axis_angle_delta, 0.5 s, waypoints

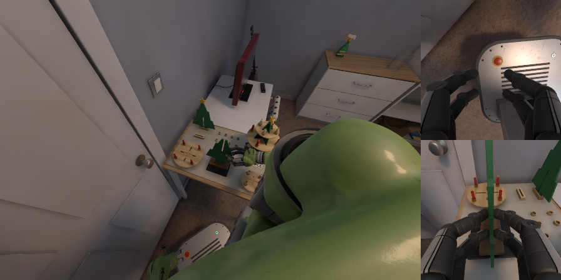R 378 -328 911, 72 52 -45, 59 -81 1, 4, tips 18 -10 146, 18 10 147, -18 10 147, -18 -10 147. L 154 173 480, 5 -8 -100, -11 -99 8, 39, tips 18 28 147, 18 -28 147, -18 -28 147, -18 28 147. Base. Head -31 53. Camera 94 -39 1571, 51 -31 -80, -52 -86 0

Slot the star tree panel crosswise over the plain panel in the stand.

right position: -2.9 -3.2 1.8; rotation: -0.86 0.39 0.31 0.9; gripper: 2.2; thumb: 0.0 -0.8 0.0; index: 0.0 0.9 0.0; middle: 0.0 0.8 0.0; ring: 0.0 -0.9 0.0
left position: 0.0 0.0 0.0; gripper: 4.0; index: 0.0 0.0 0.0; middle: 0.0 0.0 0.0; ring: 0.0 0.0 0.0
base: 0.0 0.0 0.0
head: 0.1 0.0
